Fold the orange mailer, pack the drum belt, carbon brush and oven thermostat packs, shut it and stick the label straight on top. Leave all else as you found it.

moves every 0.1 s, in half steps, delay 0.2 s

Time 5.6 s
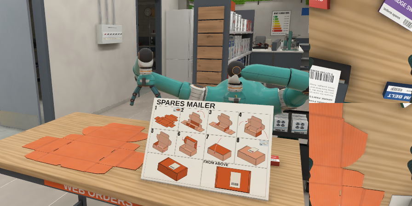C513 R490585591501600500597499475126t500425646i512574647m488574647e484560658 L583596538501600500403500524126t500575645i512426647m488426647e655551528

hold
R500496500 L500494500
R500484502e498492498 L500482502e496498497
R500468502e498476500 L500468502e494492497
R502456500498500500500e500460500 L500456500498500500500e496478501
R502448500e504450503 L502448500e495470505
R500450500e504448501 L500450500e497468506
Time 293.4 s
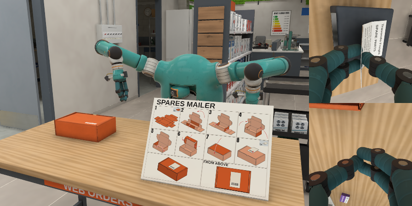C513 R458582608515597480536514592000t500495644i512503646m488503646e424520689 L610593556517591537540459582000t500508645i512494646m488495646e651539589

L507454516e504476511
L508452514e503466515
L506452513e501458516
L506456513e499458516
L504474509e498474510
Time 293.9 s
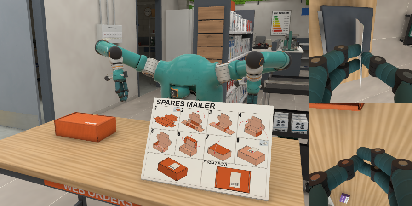C513 R458582608515597480535514593000t500495644i512503646m488503646e424520689 L612580560517591537540460582000t500508645i512494646m488495646e653533592

L502492502
hold
hold
L473500503491480494500
L448498505483462491500
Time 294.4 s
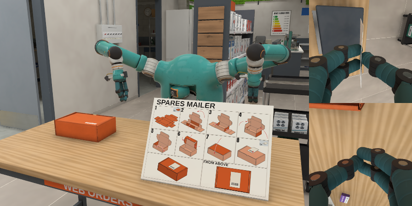C513 R458582608515597480536514592000t500495644i512503646m488503646e424520689 L612574562517591537540459582000t500508645i512494646m488495646e653527595

L440496505481456490500
L440496505481454490500
L440496505481452492500
L440496505481452494500
L440498507483454495500e477482492
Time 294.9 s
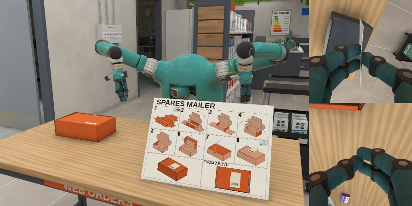C513 R458582608515597480536514592000t500495644i512503646m488503646e424520689 L600574563514595529509470595000t500508645i512494646m488495646e650525593

L440498507484452497500e477480494
L442496505484452499500
L442496505484452499500
L440496505484452499500
L440498505486452499500
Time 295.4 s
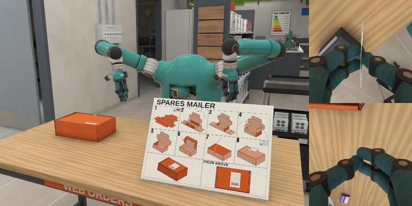C513 R458582608515597480536513593000t500495644i512503646m488503646e424520689 L583573564508598517464487593000t500508645i512494646m488495646e644521590

L440498507487452502500
L442498507487452504500
L442498505487450506500e470478496
L440498505487450506500
L440498505487452506500
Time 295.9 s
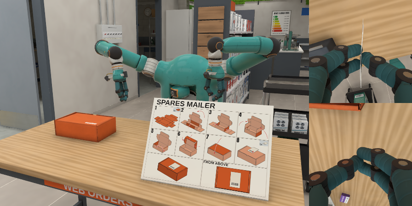C513 R458582608515597480536514592000t500495644i512503646m488503646e424520689 L566573565503600506427498568000t500508645i512494646m488495646e635517588

L442500505488452508500m500506497
L442500505490452510500
L440500505490452510500
L440500505490452510500e457476502
L440500507490452512500
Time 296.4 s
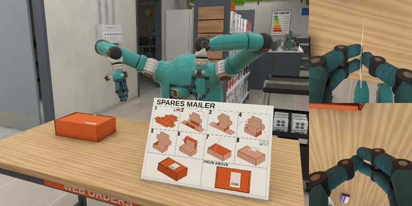C513 R458582608515597480536514592000t500495644i512503646m488503646e424520689 L550572567497600494404498528000t500508645i512494646m488495646e625512586

L440500507491452515500
L442500505493452515500
L442500505493452515500
L442500505491454517500
L440502505492454519500e453496499
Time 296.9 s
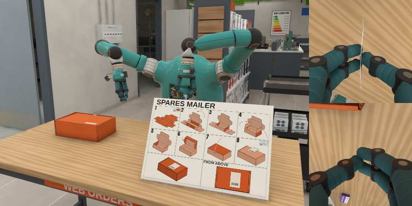C513 R458582608515597480536514592000t500495644i512503646m488503646e424520689 L533572568491598482402488483000t500508645i512494646m488495646e612507587

L440502505494454519500e452502497
L440502505494454519500
L442500505494454521500
L442500505496454524500
L442502505496456524500
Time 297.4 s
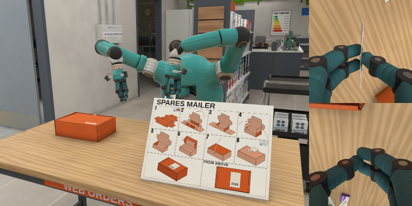C513 R458582607515597480536514592000t500495644i512503646m488503646e424520689 L516573569486594470422470445000t500508645i512494646m488495646e599505587

L440502505496456524500
L444502506498460524500
L465500504499474516500
hold
hold
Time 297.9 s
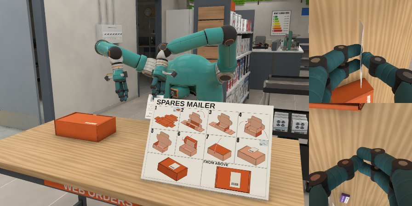C513 R458582608515597480536514592000t500495644i512503646m488503646e424520689 L501573570481589459455455423000t500508645i512494646m488495646e584503591

hold
hold
hold
B500499500
B500496500
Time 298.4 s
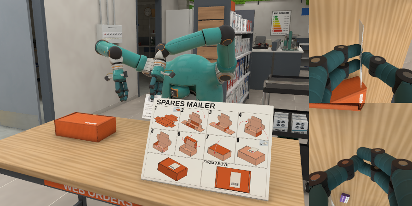C513 R458582608515597480536514592000t500495644i512503646m488503646e424520689 L498573570480588458463453420000t500508645i512494646m488495646e583503591

B500493500
B501489500
B501486500
B501483500
B501479500
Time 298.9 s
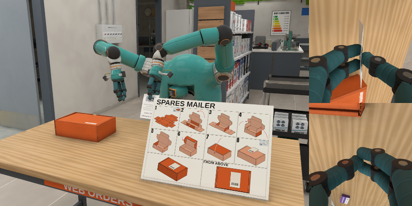C513 R455582609515597480536514592000t500495644i512503646m488503646e421520690 L495573572480588458463453420000t500508645i512494646m488495646e580503592

B501476501
B501474501
B502471500
B502469500
B502467501
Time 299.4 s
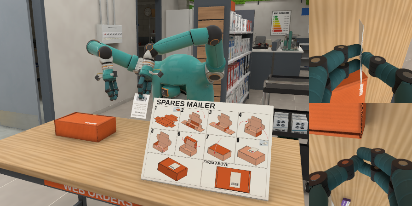C513 R443582614515597480535514593000t500495644i512503646m488503646e410520694 L484573576480588458463453420000t500508645i512494646m488495646e570503597

B502465501
B501464500
B501463500
B502462501
B502462501
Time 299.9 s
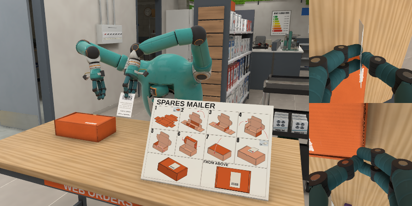C513 R428582620515597480535514593000t500495644i512503646m488503646e393520701 L468573582480588458463453420000t500508645i512494646m488495646e552503604

Lt500494498i500505499m500507497 B502462500
B502462500
B502463501
B502464501
B502466500
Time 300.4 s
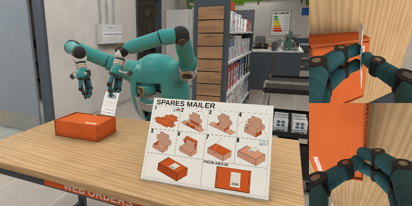C513 R406582628515597480535514593000t500495644i512503646m488503646e373520709 L446573591480588458464453419000t500508645i512494647m488495646e533503612

B502468500
B502469500
B501471501
B501474501
B501478500
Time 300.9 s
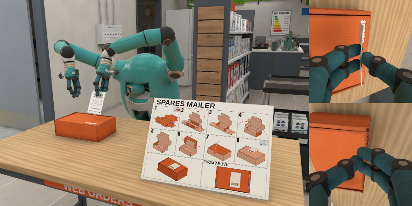C513 R389582634515597480535514593000t500495644i512503646m488503646e356520715 L429573598480588458464453419000t500508645i512494647m488495646e515503618

B501481500
B501483500
B501486500
B500490500
B500494500
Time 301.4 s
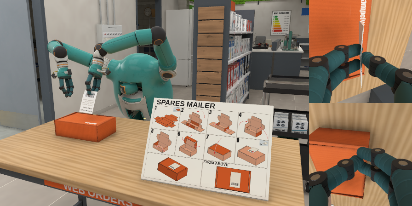C513 R379582639515597480535514593000t500495644i512503646m488503646e344520719 L419573602480588458464453419000t500508645i512494647m488495646e504503623

hold
hold
hold
hold
Li500506497m500506497
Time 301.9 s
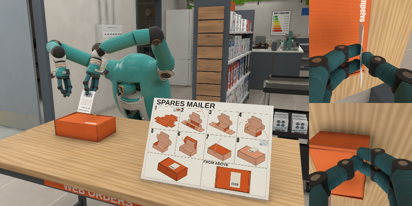C513 R377582639515597480535514593000t500495644i512503646m488503646e342520721 L417573602480588458464453419000t500508645i512494647m488495646e502503624

hold
hold
R496510467497502485500 L475506493
R492520435495502471500 L454512487500502500500
R488526424494502466500 L456520488
R490526425494502466500 L473524491
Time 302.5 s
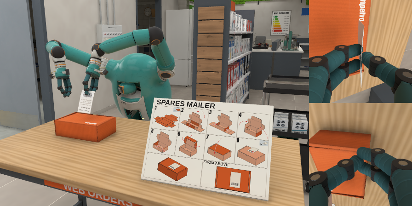C513 R377583637519596479536513592000t500495644i512503646m488503646e342521719 L415573602480588457464453419000t500508645i512495646m488495646e500504624

R492524425494502464500e504532448 L492532499
R492524425494504464500e502548443 L500538502
R490524425494504466500e501570441 L501536504
R491526431496502469500e504574444 L505530507
R496516458496502479500 L506526511
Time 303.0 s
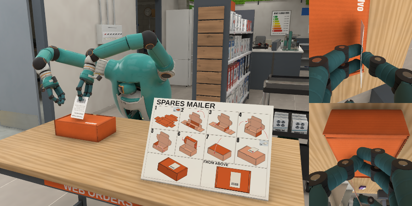C513 R375589616549583474541504591000t500495644i512503646m488503646e342531705 L409581600480588458463453420000t500508645i512495646m488495646e493509623

R505506485 L508524514
R540510483e505520483 L509526518e500502498
R577520468e513536466 L507526518e496500501
R591528460e518542457 L507528516
R589526460500500500500 L508528514
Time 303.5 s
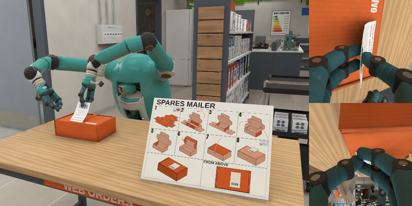C513 R378594604561574471542500591000t500495644i512503646m488503646e343543695 L411588604480588458463453420000t500508645i512495646m488495646e492510622

R573526471 L508528514
R550524483 L508528514
R524516492 L506528513
L506526513
R500502500 L502516509
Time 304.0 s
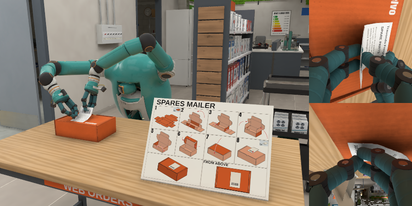C513 R399601596561574472542500591000t500495644i512503646m488503646e349551685 L413596608480588458463453420000t500508645i512495646m488495646e491512622

hold
hold
L502500500
hold
hold
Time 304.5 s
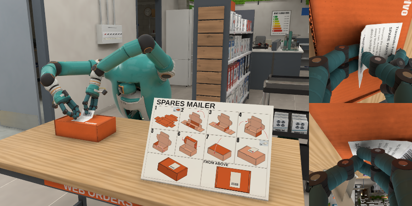C513 R400602595561574472542500591000t500495644i512503646m488503646e349551684 L413600610480588458463453420000t500508645i512495646m488495646e490513622

R498504500 L500500500500500498500
R498506500
hold
R498508500
hold
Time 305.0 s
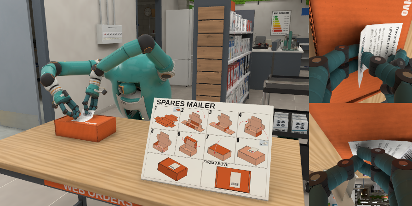C513 R400602595561574472542500591000t500495644i512503646m488503646e349551684 L413600610480588458463453420000t500509645i512495646m488495646e490513622

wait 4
Lt500496499i500503499m500503499
Lt500499500i500501500m500501500
Lt500502500i500498500m500498500
Lt500503500i500497500m500497500
Lt500504499i500496499m500496499
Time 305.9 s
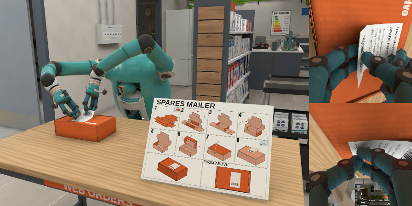C513 R400602595561574472542500591000t500495644i512503646m488503646e349551684 L413600610480588458463453420000t500509646i512494647m488494647e490513622

Lt500508500i500490500m500491500
Lt500511500i500483500m500487500
Li500482500
L502500500500500500500i500484500
Li500487500
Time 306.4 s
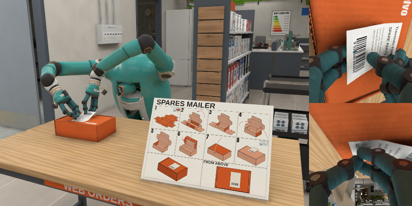C513 R400602595561574472542500591000t500495644i512504646m488503646e349551684 L413600609480588458463453420018t500519645i512485646m488484646e490513622

Li500490501
hold
R498508500 Li500500501
Li500504501
Li500506501
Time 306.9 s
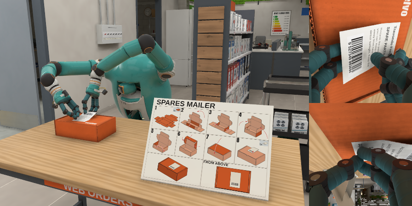C513 R400602595561574472542500591000t500495644i512504646m488503646e349551684 L413600610480588458463453420030t500522645i512472646m488479646e490513622

Li500505500
L502500509t500505500i500499500m500495500
L512496525
L518492536
L518490536
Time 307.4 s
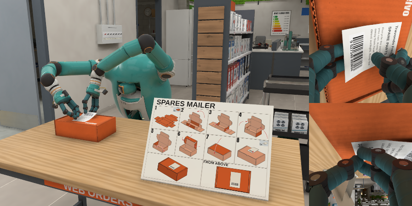C513 R400602595561574472542500591000t500495644i512504646m488503646e349551684 L414600611480588458463453420031t500524645i512476647m488477646e490513622

L510484522m500499500e506480511
L501474504502500498500e508480510
L496476489509500496500
L492488480520500490500
R482494507 L488500475527500485500
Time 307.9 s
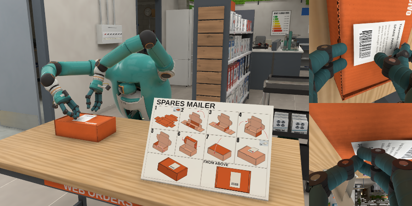C513 R400602595561574472542500591000t500495644i512504646m488503646e349551684 L417595617480589458463454420036t500527645i512474647m488474647e492508624

R456470520 L485504473531500485500
R442454536501502504500 L485504473531502487500
R446458549503502515500 L487506473529502487500
R451470558504502523500e478448551 L488510477527500487500
R451480564505504529500e477450557 L490516480525500488500
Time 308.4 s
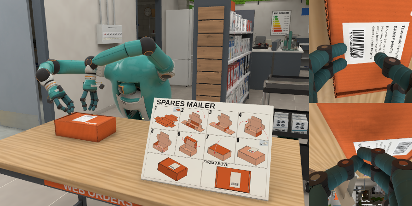C513 R390595601558576472543501590000t500495644i512504646m488503646e345548690 L414595611493598484458482411037t500527645i512474647m488474647e491516619

R453484566506504532500e483456558 L493524484518500491500
R455486569506504532500 L498534491
R455484567507504530500 L498528498
R455484567507504530500 L500512500
R455486567506504532500
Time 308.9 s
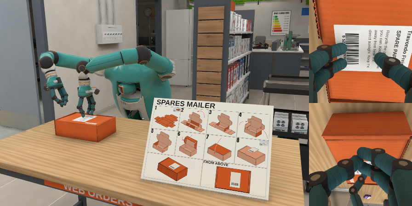C513 R377590619533591474545509589000t500495644i512504646m488503646e340536706 L412601607501600501457501410037t500527645i512474647m488474647e485527617

R455486567504504531500
R466490551504502523500
R483496523504502511500
hold
hold
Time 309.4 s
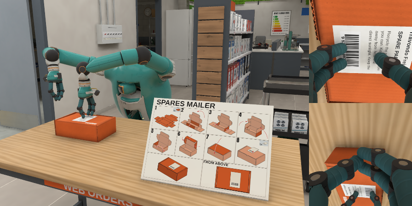C513 R365586635509597477545517588000t500495644i512504646m488503646e338531720 L412602607501600500457500410037t500527645i512474647m488474647e485527617

hold
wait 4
L502502500
L502506500
L500510498
L500512500
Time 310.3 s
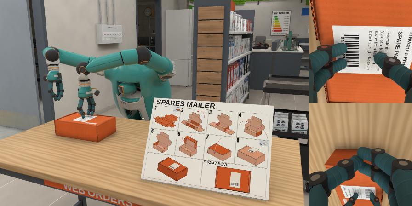C513 R365586635508597478545516588000t500495644i512504646m488503646e338531720 L412602607501600500457500410037t500527645i512474647m488474647e485527617

L500512500
Lt500502501i500499500
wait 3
Lt500503501
hold
Li500499500
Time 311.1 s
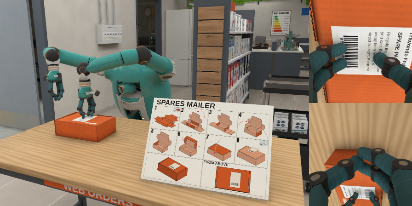C513 R365586636508597478545516588000t500495644i512504646m488503646e338531720 L412602607500600499457499410036t500526645i512474647m488474647e485528617

Lt500504502
Rt500497500i500502500m500503500 L504490503
Rt500484503i500515502m500516502 L509452508
Rt500473502i500526501m500530501 L519432508t500509500i500492500m500491500
Rt500470501i500529501m500525501 L536446505t500510499i500489500m500488500
Ri500523499m500522499 L553470498t500508499m500490500
Ri500513499 L569482491
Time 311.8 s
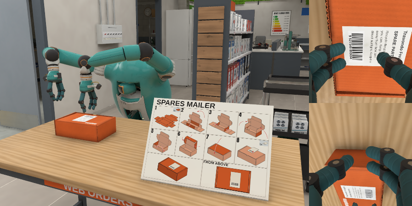C513 R365586635508597478545516588027t500477646i512520647m488522648e338531720 L416593608500600500457500410046t500533647i512470647m488470647e488523617

L579488488
L583488489
L581488489
L581490489e578486498
L581490489e579488503
